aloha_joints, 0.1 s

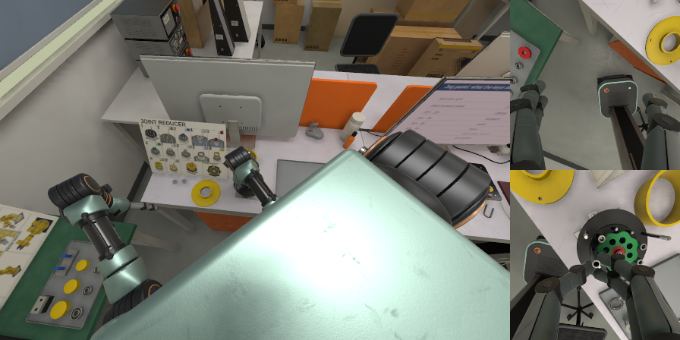R joints -3 -8 99 -12 -91 67, 421 -213 141, 8 -8 -99, 37 -92 10, 0, tips 0 -9 146, 12 11 147, -12 5 144. L joints 17 -6 93 -6 -110 81, 501 200 243, 0 0 -100, -16 -99 0, 126, tips 0 75 145, 12 -74 147, -12 -74 147. Torso joints 892. Base. Camera 106 -40 886, 39 -30 -87, -60 -80 0
[0.302, -0.113, 1.625, -0.113, -1.927, 1.405, 1.00, 0.000, 0.075, 0.145, 0.012, -0.074, 0.147, -0.012, -0.074, 0.147, -0.051, -0.142, 1.722, -0.216, -1.589, 1.163, 0.00, 0.000, -0.009, 0.146, 0.012, 0.011, 0.147, -0.012, 0.005, 0.144, 0.892, 0.000, 0.000, 0.000]

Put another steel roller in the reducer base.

[0.302, -0.113, 1.625, -0.113, -1.927, 1.405, 1.00, 0.000, 0.075, 0.145, 0.012, -0.074, 0.147, -0.012, -0.074, 0.147, -0.052, -0.140, 1.716, -0.215, -1.582, 1.165, 0.00, 0.000, -0.004, 0.144, 0.012, 0.003, 0.145, -0.012, 0.006, 0.145, 0.892, 0.000, 0.000, 0.000]
